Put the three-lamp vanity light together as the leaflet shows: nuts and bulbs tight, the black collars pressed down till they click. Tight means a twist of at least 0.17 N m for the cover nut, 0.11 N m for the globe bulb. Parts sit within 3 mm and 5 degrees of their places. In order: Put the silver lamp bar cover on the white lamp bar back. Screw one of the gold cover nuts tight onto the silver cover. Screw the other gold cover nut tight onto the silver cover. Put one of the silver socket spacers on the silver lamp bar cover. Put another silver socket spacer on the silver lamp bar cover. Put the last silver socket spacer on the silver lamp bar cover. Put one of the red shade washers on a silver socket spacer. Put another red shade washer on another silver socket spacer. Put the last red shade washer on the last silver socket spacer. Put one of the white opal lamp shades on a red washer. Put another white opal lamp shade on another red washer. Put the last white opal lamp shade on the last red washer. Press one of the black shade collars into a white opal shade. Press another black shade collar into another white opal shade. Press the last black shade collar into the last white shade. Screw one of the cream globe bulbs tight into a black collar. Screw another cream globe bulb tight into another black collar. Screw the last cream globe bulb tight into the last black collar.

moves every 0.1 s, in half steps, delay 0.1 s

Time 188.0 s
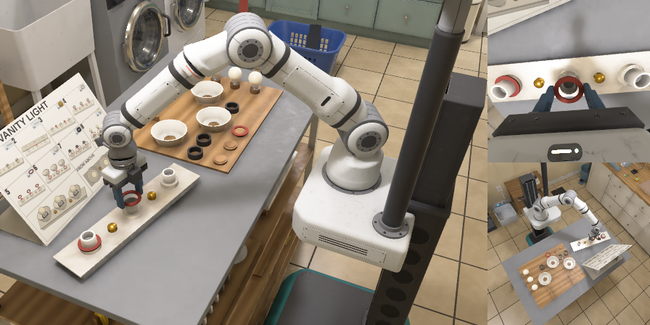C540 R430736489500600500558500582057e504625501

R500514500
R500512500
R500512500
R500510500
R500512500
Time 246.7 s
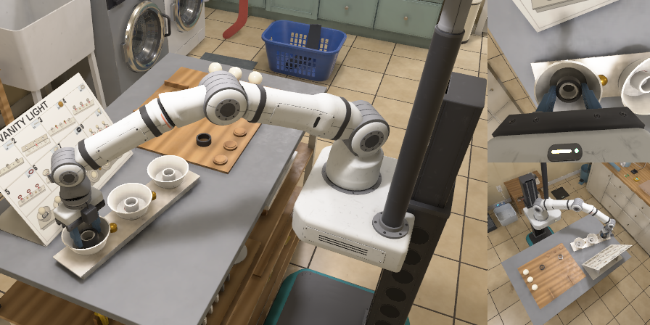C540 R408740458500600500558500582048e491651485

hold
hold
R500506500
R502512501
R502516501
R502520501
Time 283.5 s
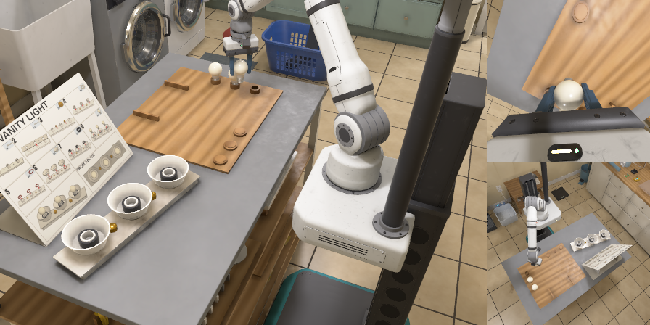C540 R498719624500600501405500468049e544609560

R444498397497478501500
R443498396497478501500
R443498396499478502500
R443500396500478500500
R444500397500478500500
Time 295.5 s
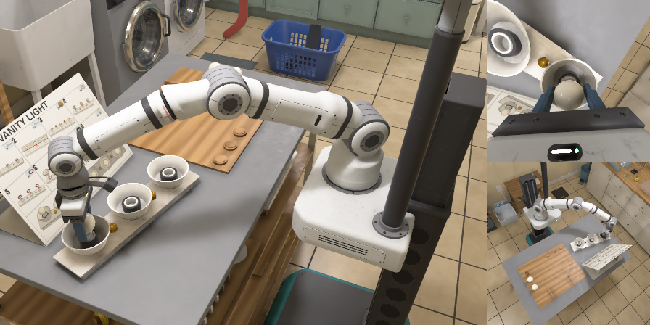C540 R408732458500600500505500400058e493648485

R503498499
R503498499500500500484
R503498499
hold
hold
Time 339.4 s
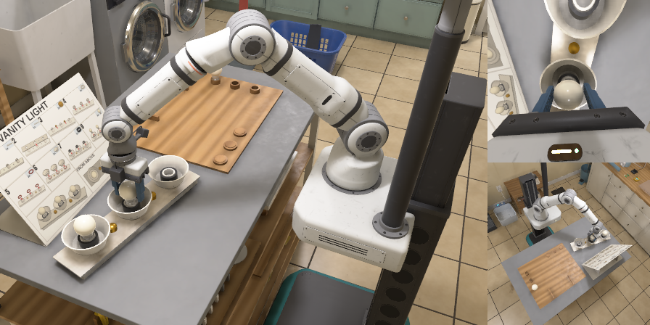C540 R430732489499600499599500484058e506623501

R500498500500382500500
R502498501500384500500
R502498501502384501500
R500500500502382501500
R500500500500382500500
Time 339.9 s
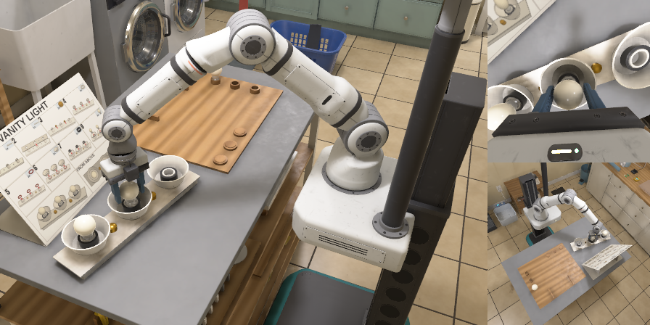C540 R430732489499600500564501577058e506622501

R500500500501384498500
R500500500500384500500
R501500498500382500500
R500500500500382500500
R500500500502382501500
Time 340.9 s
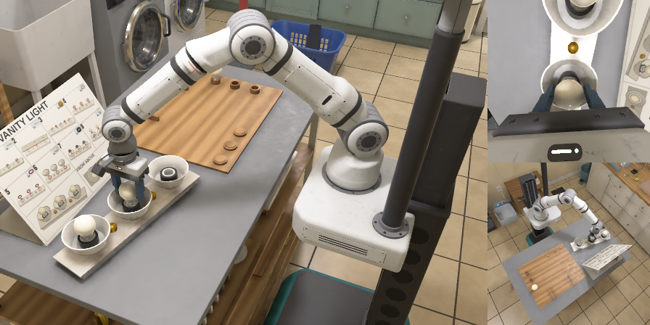C540 R430732489499600499402500519058e506622501

R500500500500384500500
R500498500500384500500
R500500500500384500500
R500500500502382501500
R500500500500382500500
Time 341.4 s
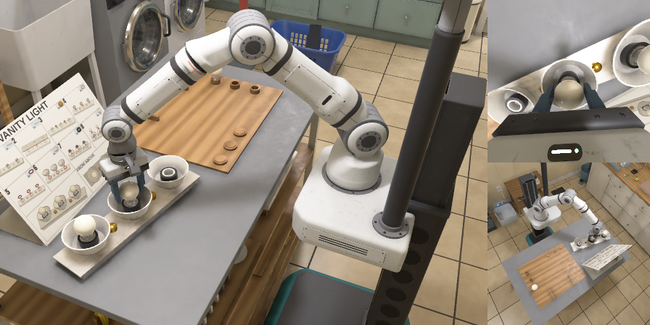C540 R430732489500600499433499426058e506623501

R500498500500390500500
R500500500500428500500
hold
hold
hold
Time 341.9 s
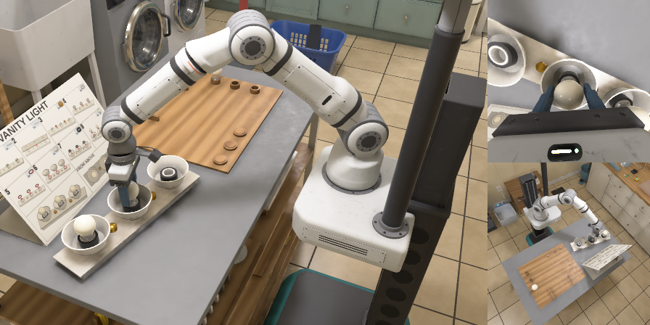C540 R430732489500600500490499401058e506623501

R500498500500500500484
hold
hold
hold
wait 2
R500500500500526500500
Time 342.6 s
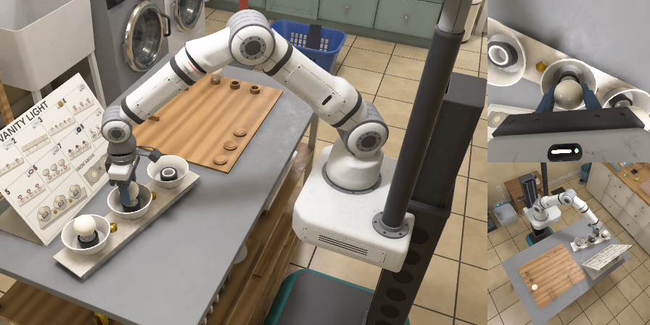C540 R430732489500600500490499401049e506623501

R500500500500570500500
R500500500500602500500
R502500501500614500500
R502500501500616500500
R502500501500618500500
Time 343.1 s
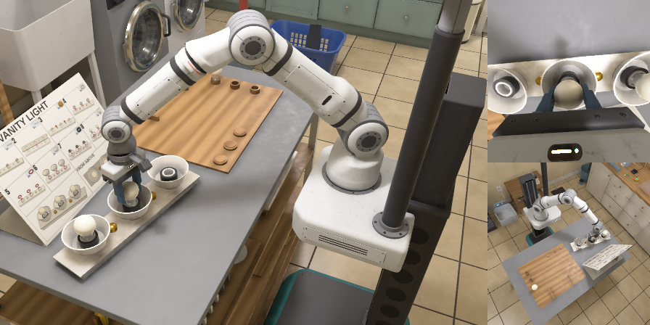C540 R430732489500600500427499432049e506623501

R502500501500618500500
R502500501500618500500
R502500501500618500500
R502500501500618500500
R502500501500616500500
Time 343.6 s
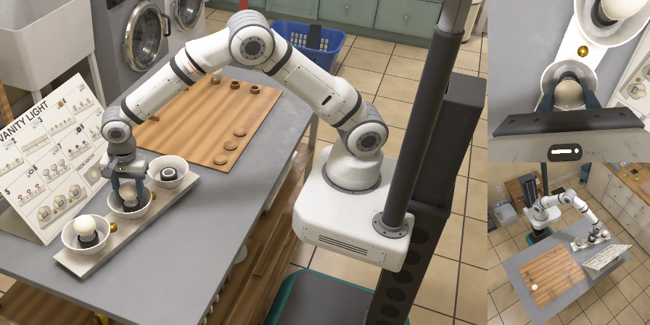C540 R430732489500600500408500538049e506623501

R502500501500616500500
R502500501500618500500
R502500501500618500500
R502500501500618500500
R502500501500616500500
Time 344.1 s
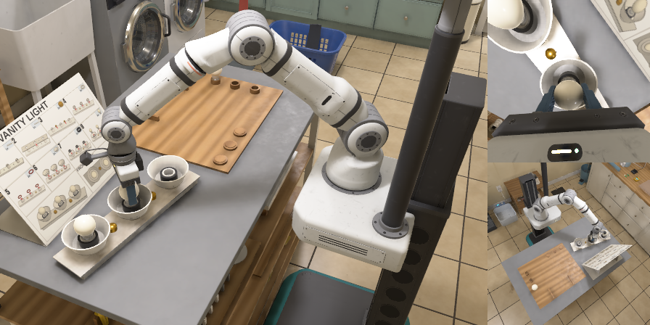C540 R430733489500600499475501597049e506623501

R502500501500616500500
R502500501500618500500
R502500501500618500500
R502500501500618500500
R502500501500618500500
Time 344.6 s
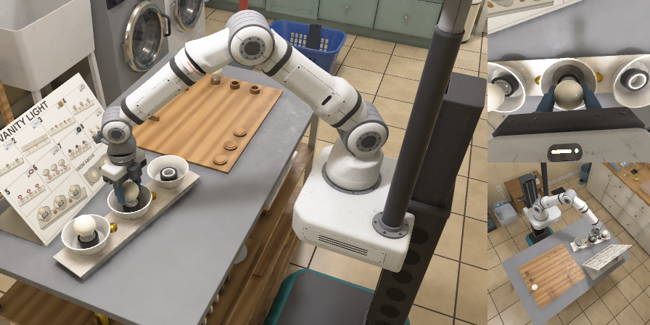C540 R430733489500600499577501563049e506623501

R502500501500618500500
R502500501500616500500
R502500501500616500500
R502500501500618500500
R500500500500618500500
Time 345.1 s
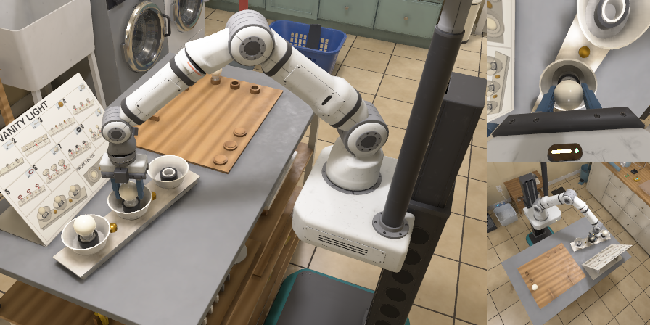C540 R430733489500600499597500476049e506623501

R500500500500616500500
R500500500500616500500
R500500500500592500500
R500500500500550500500
R500498500500516500510
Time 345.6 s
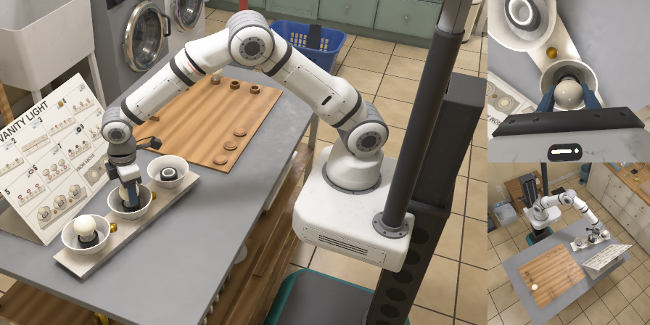C540 R430733489500600499538500408049e506623501

R500498500500502500509
hold
hold
R500500500500474500500
R500500500500430500500
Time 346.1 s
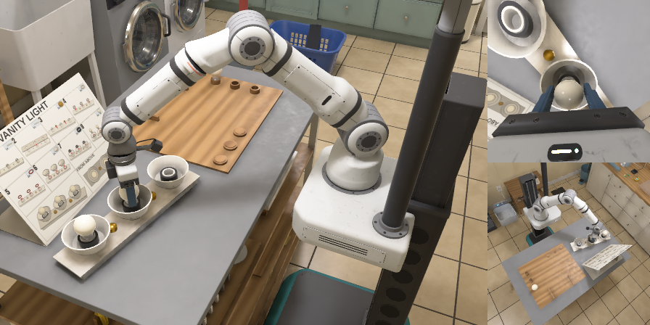C540 R430733489500600499543500410058e506623501

R502500501500398500500
R502500501500386500500
R500500500500382500500
R500500500500382500500
R501500498500382500500
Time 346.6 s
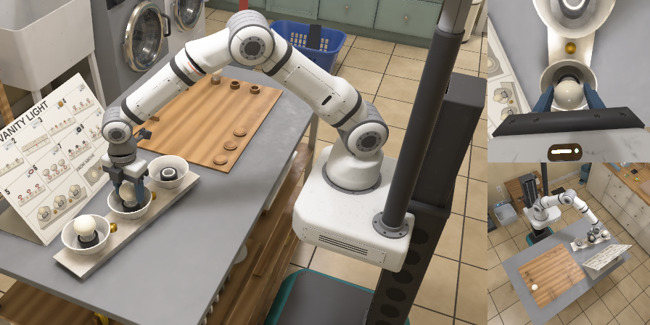C540 R430733489500600500599500484058e506623501

R501498498500382500500
R500498500500382500500
R500500500500384500500
R502500501500384500500
R502500501500384500500
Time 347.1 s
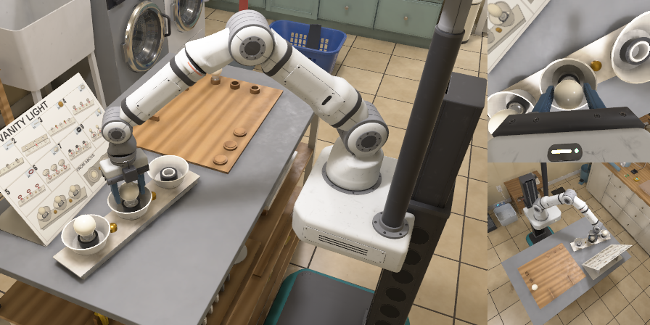C540 R430733489500600499564501577058e506623501

R500498500500382500500
R500500500500382500500
R500500500502382501500
R500500500502384501500
R500498500500384500500
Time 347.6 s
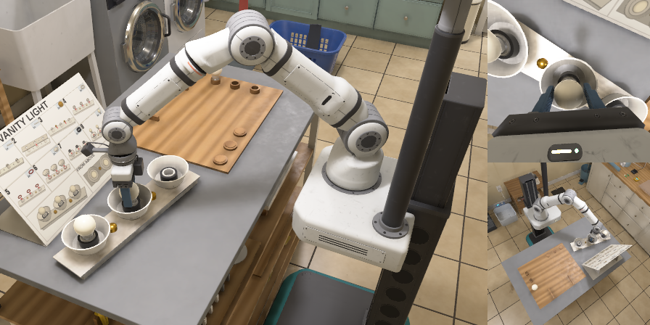C540 R430733489499600500467500594058e506623501

R500500500500382500500
R500500500500382500500
R500500500502382501500
R500500500502384501500
R502500501500384500500
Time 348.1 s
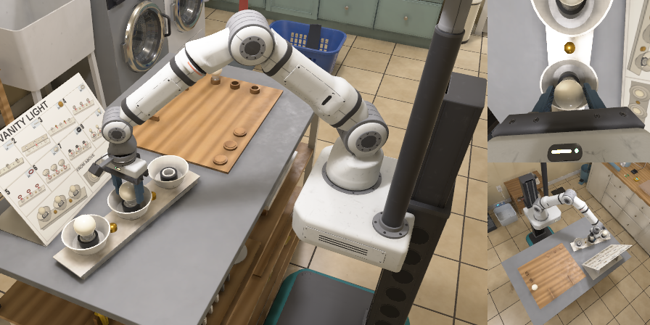C540 R430733489499600499404499529058e506623501

R502498501500382500500
R500498500500382500500
R500500500502384501500
R500500500500384500500
R500500500500382500500
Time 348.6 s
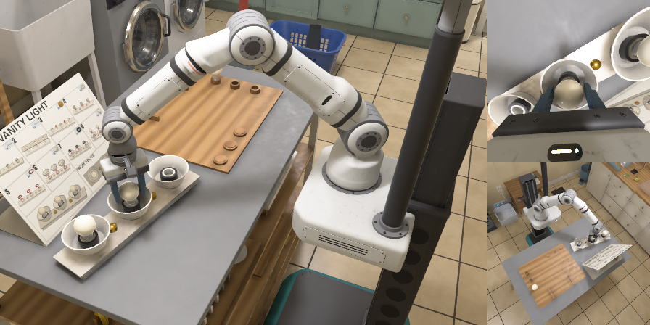C540 R430733489499600500426499433058e506623501

R500500500500382500500
R501500498502408501500
R501498498500452500500
R500498500500486500500
hold
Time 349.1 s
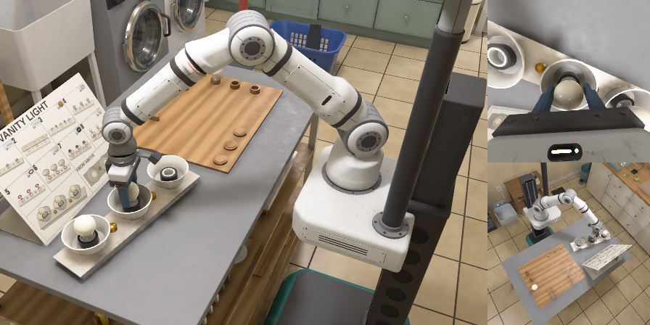C540 R430733489500600499490499401058e506623501

hold
R500500500500500500495
hold
R502500501500500500495
R502500501500500500495
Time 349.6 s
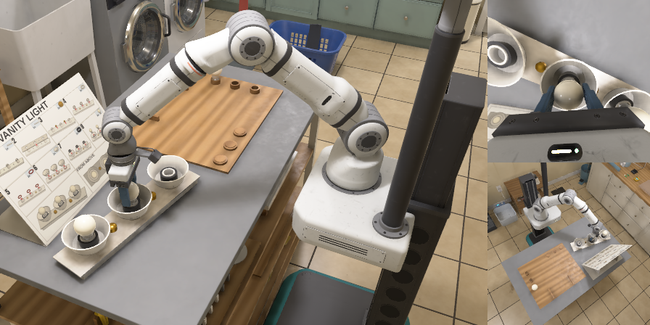C540 R430733489500600500490500401050e506623501

R500498500500500500495
hold
R500498500500500500495
hold
R500498500500522500500
R500498500500558500500
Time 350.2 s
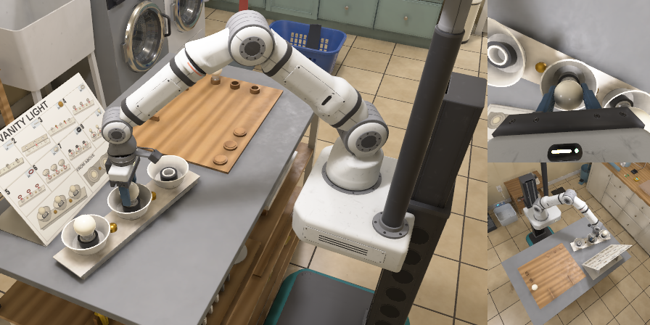C540 R430733489500600500485500401048e506623501

R500500500500586500500
R500500500500594500500
R500500500500596500500
R500500500500596500500
R500500500500590500500
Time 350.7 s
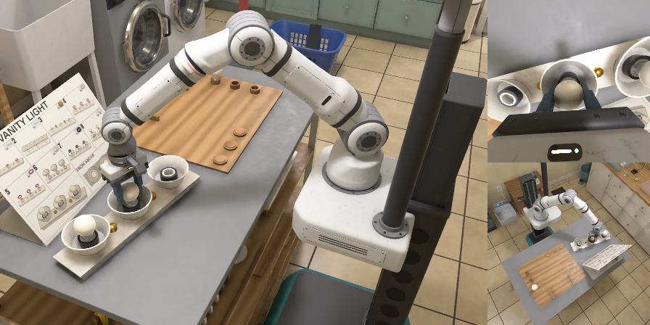C540 R430733489500600500419500442048e506623501

R500500500500576500500
R502498501500564500500
R502498501500560500500
R502498501500548500500
R502498501500526500500
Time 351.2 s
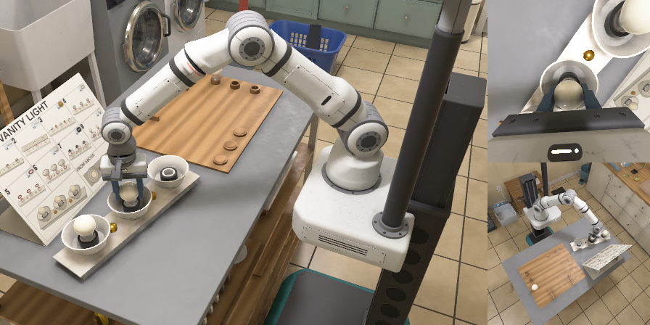C540 R430733489500600500400500497048e506623501

hold
hold
R502498501500500500514
hold
hold
hold
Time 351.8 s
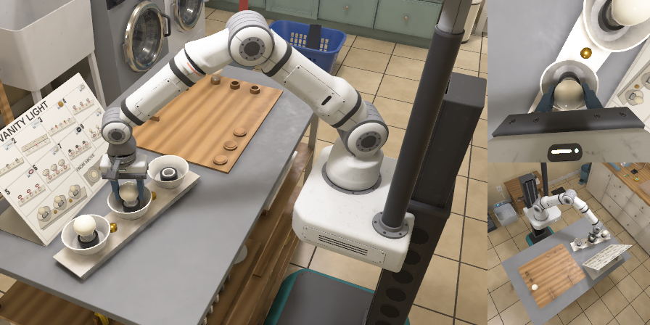C540 R430733489500600500400500498060e506623501

R500500500
hold
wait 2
R500482500
R500464500
R500442500
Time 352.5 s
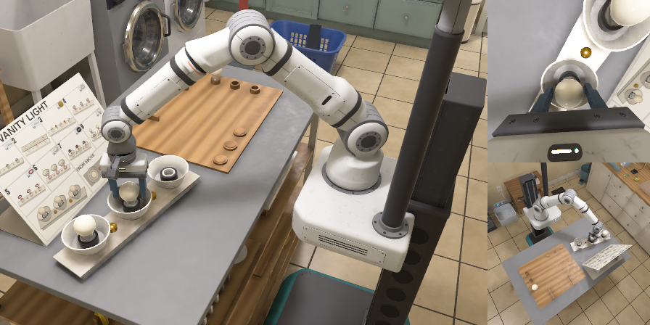C540 R430730489500600500400500498062e507622501

R502434501
R500442504
R504462515
R511480538
R517490563500498500500
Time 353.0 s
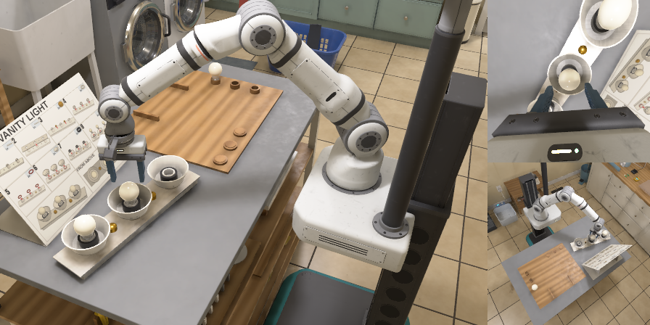C540 R431718492500600500400500498062e512616503

R523494588
R528498606500496500500
R531500614500496500500
R530500615500496500500
R531498614
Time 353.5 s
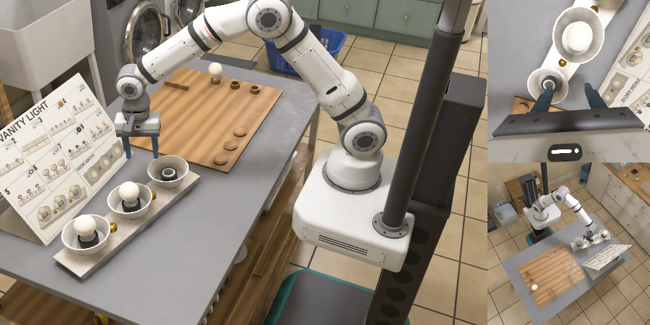C540 R438718521499600499400499495062e517612515

R531498614503496499500
R531500614
R530500615500496500500
R530500615500496500500
R533500615
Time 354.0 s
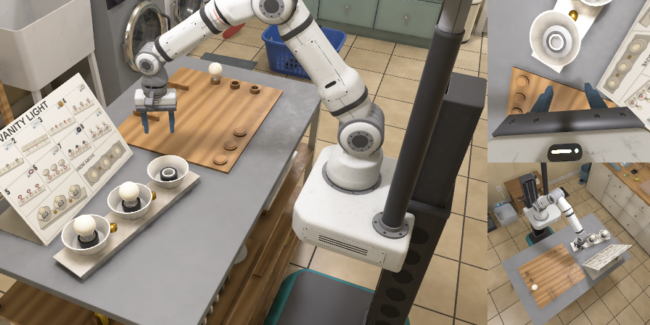C540 R446718551499600499400499492062e521610528

R531500614502496501500
R531500614
R531500614501496498500
R531500614501496498500
R530500615
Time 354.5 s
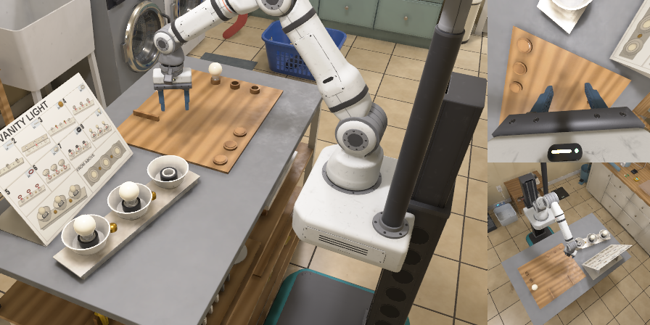C540 R453718577500600499401500489062e524612541

R530500615500498500500
R531498614500496500500
R531500614502496501500
R531500614502496501500
R531500614
